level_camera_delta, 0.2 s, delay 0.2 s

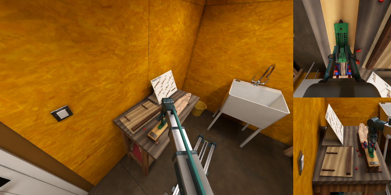R 148 697 539, 0 100 0, -76 0 65, 18. Base. Camera 788, 0 62 79, 100 0 0

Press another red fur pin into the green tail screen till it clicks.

R499477520500529500500
